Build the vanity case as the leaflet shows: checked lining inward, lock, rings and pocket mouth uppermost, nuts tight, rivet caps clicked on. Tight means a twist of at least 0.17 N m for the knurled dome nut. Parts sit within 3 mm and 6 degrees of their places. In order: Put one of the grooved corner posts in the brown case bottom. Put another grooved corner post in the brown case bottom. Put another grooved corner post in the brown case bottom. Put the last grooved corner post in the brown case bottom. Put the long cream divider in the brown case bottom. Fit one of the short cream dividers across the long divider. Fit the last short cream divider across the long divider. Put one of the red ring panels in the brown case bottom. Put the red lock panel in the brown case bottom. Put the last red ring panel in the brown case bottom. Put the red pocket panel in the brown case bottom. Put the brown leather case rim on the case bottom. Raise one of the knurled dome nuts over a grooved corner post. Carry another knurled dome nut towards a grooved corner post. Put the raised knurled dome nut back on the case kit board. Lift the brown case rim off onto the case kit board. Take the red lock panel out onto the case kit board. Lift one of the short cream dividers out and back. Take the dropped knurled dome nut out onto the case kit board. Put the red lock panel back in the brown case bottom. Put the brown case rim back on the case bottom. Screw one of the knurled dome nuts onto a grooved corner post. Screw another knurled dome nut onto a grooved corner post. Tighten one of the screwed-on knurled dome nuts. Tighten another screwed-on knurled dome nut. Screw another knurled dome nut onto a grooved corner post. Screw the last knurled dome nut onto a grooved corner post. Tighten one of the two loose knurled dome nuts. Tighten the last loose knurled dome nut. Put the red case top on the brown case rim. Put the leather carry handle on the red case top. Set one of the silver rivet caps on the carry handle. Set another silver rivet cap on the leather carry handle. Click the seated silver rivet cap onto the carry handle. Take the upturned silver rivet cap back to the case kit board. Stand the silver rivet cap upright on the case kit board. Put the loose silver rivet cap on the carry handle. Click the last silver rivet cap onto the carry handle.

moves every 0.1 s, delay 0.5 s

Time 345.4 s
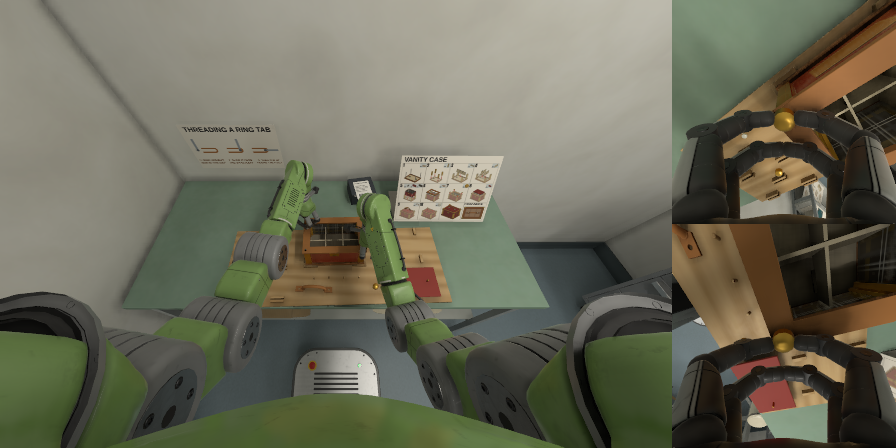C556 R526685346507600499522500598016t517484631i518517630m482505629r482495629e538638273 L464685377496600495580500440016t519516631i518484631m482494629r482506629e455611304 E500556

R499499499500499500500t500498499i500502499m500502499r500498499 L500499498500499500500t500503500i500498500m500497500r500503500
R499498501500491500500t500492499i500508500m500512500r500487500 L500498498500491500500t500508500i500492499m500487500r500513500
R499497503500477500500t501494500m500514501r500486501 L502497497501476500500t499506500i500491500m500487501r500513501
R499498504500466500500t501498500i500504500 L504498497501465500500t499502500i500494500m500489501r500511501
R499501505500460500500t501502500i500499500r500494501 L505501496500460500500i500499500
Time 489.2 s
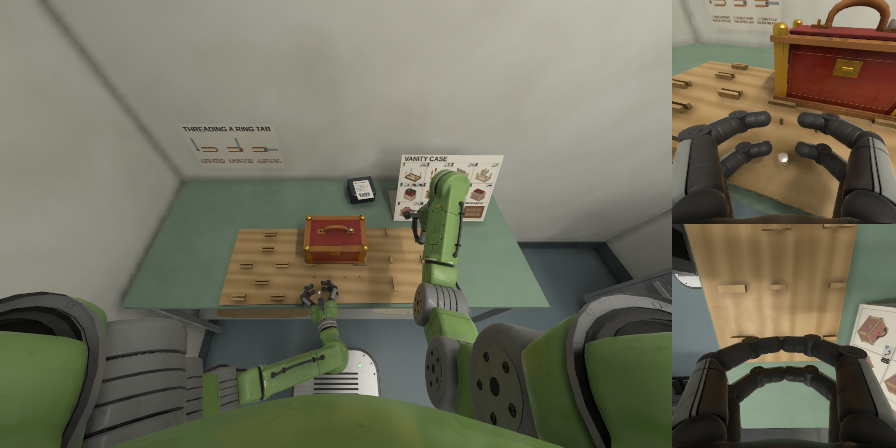C556 R570671353500600500500500600000t518491629i518506629m482507629r482493629e553630281 L478703319474541587596500529022t518519630i518481629m482482630r482518629e430643238 E500556

Rt500501499i500496498m500496498r500503498 L503504495466492482500
Rt500497502i500502502m500502502r500497502 L502503496476495487500
Rm500503502 L500502497486497493500
Ri500503501m500502501 L499501498494498497500
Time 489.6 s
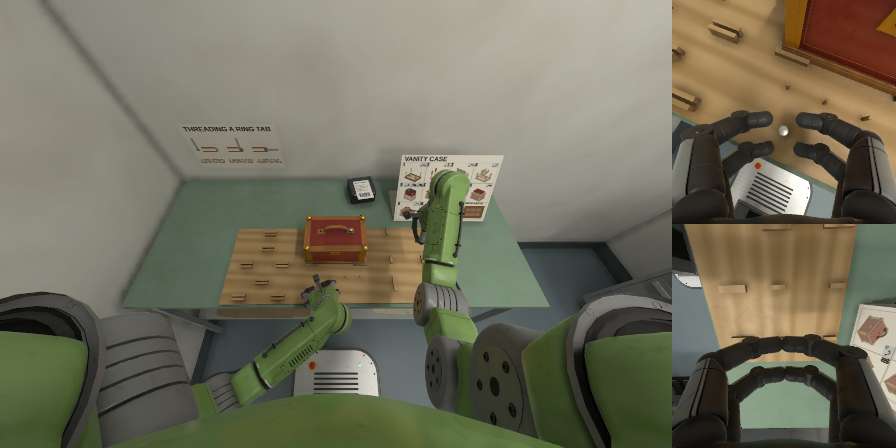C556 R570670353500600500500500600000t518493628i518504627m482506627r482494627e553630282 L479707315481590539591501542023t518519631i518481630m482481631r482519631e439643237 E500556

Rt500502499i500498498m500498498r500502499
Rt500507495i500490493m500489493r500511493
Rt500512492i500483488m500483488r500517488
Rt500509494i500487491m500487491r500513491
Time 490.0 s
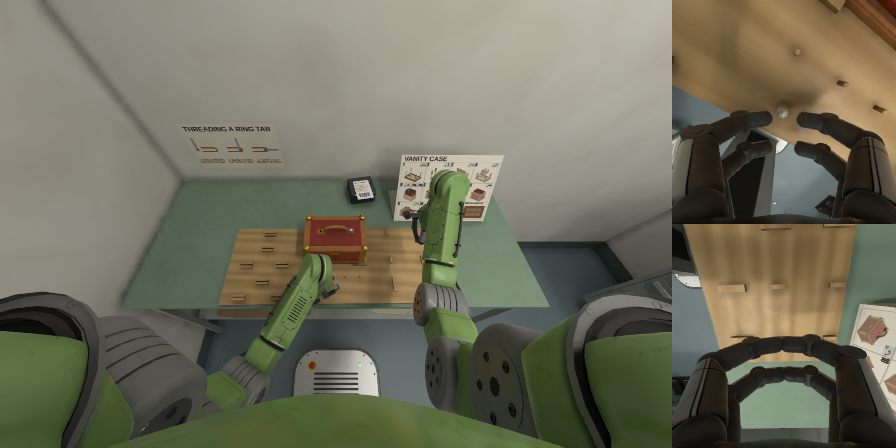C556 R570671353500600500500500600000t518491629i518505629m482507628r482493628e553630281 L481708312502600496587500550023t518520631i518480630m482480631r482520631e446643245 E500556

Rt500504498i500493496m500493496r500508496
Rt500499501i500499500m500500501r500501500
Rt500497502i500503502m500503502r500498502
Rr500498501 L499500499
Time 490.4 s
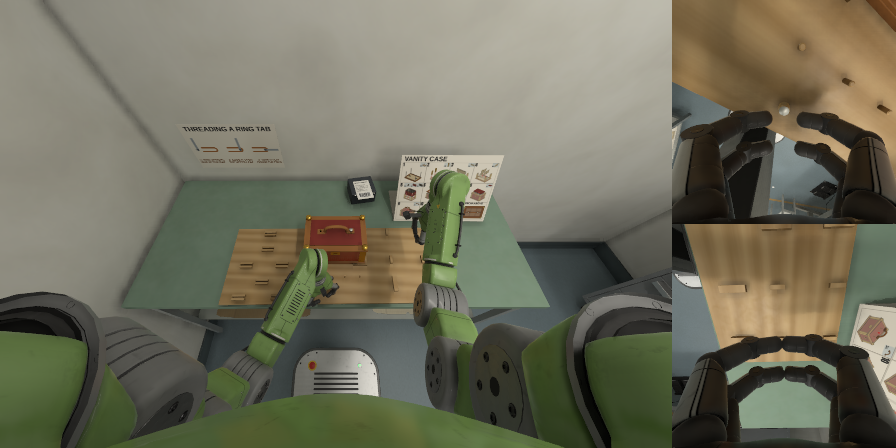C556 R570670353500600500500500600000t518493628i518504627m482506628r482494628e553630281 L481709312504600493586500551023t518520631i518480630m482480631r482520631e446643246 E500556

Ri500502501
Rt500505497i500493496m500493496r500507496
Rt501510494i500486491m500485491r500514491 L500500500
Rt501512492i500483488m500483488r500516488 L501501500500494500500
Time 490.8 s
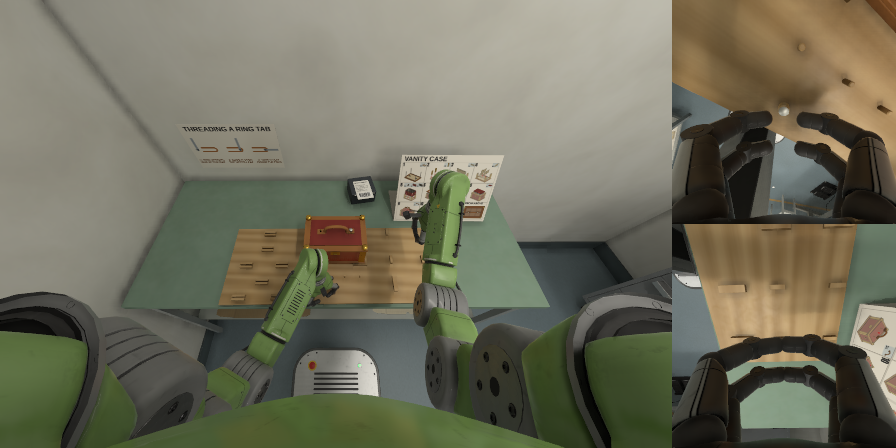C556 R570671353500600500500500600000t518492629i518504628m482506628r482494628e553630281 L481709312504600493586500551023t518520631i518480630m482480631r482520631e446643246 E500556

Rt500506496i500490494m500489494r500511494 L501501500500488500500
Rt500501499i500496498m500495498r500505498 L501502500500485500500
Rt500497501i500502501m500501501r500499501 L501503500500484499500
Rt500497501i500503501 L501507499500484499500
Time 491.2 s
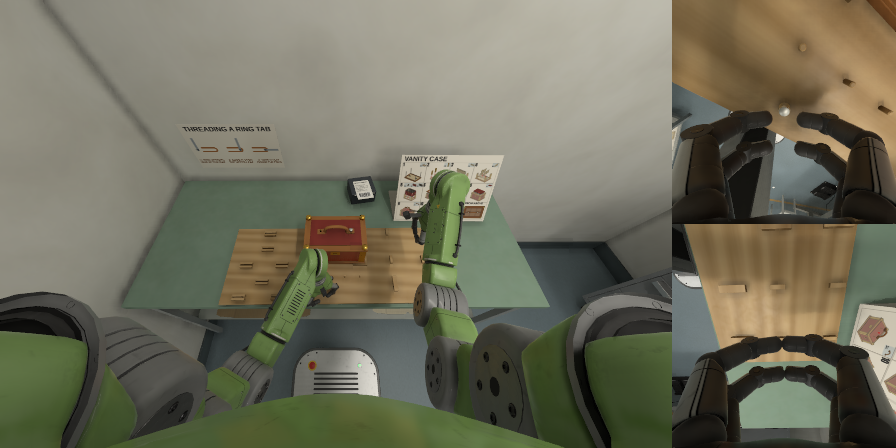C556 R570671353500600500500500600000t518493628i518504628m482506628r482494628e553630281 L481709312504600493586500551023t518520631i518480630m482480631r482520631e446643246 E500556

L501510500500486500500
Rt500502499i500498499m500497498r500503498 L501511500500492500500
Rt500507496i500490493m500490493r500510493 L500510499
Rt500512493i500483488m500484488r500517488
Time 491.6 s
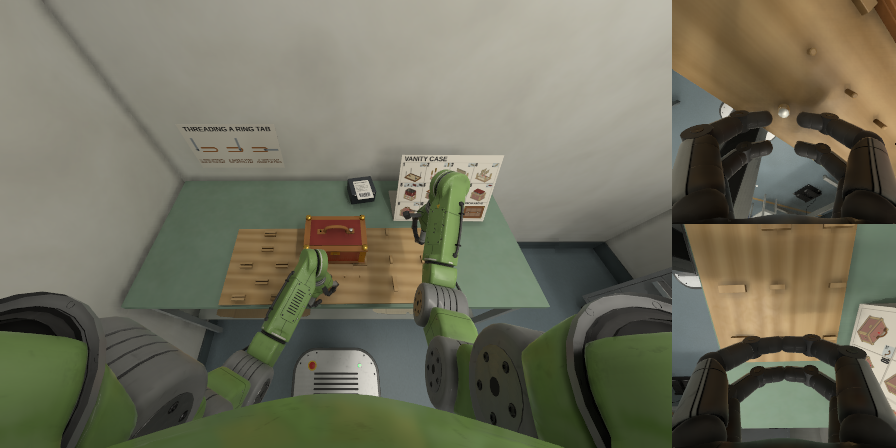C556 R570671353500600500500500600000t519492628i518504628m482506629r482494629e553630281 L482710312506600494574500567023t518520631i518480630m482480631r482520631e446643246 E500556

Rt500509495i500487491m500487491r500513491 L499502499
Rt500504499i500493497m500492496r500507496
Rt500499501i500499500m500498500r500501500
Rt500497501i500502501m500501501r500499501 Lt500498501i500502501m500503500r500497500
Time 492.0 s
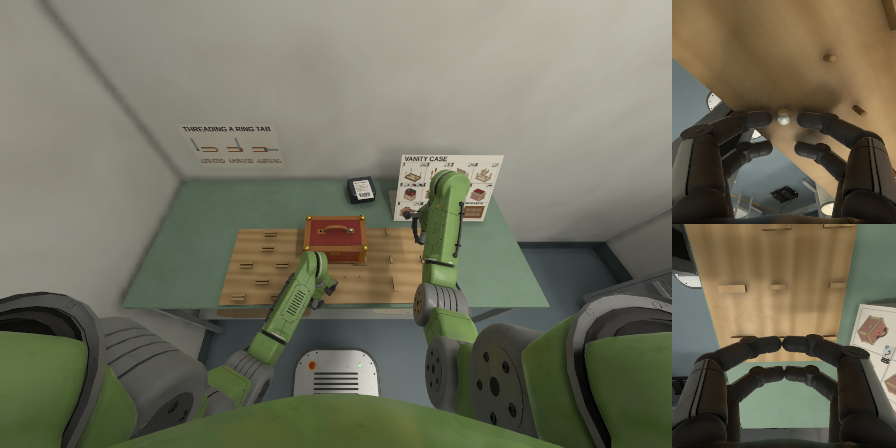C556 R570671353500600500500500600000t519492628i518505628m482506628r482494628e553630281 L482714313506600494564500577023t518519630i518480630m482480631r482520631e446643247 E500556

Rt500497501 Lt500495501i500504501m500505500r500495500
Rr500499500 Lm500505500r500495500
Rt500505497i500494496m500494496r500506496 Li500505501m500505500r500495500
Rt500510494i500486491m500487491r500514491 Lt500498501i500505501m500505500r500495500
Rt500512493i500484489m500484489r500516489 Lt500498501m500505500r500495500
